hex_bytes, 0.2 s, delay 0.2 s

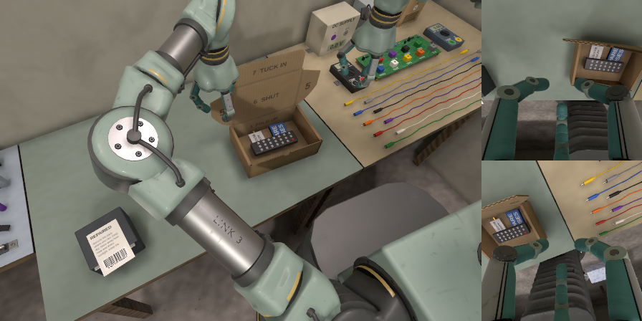R 311 517 583, 0 100 -1, 89 0 -46, 44, tips 0 -30 146, 26 15 146, -26 15 146. L -48 514 463, 1 100 0, 52 -1 85, 44, tips 0 30 147, 26 -15 146, -26 -15 147. Base. Camera 763, 1 85 52, 100 -1 0

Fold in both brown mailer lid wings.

8E2674852804810714B1280080080080080080080080080087B89B8307F07F8828B05800800800800800800800800800800800800
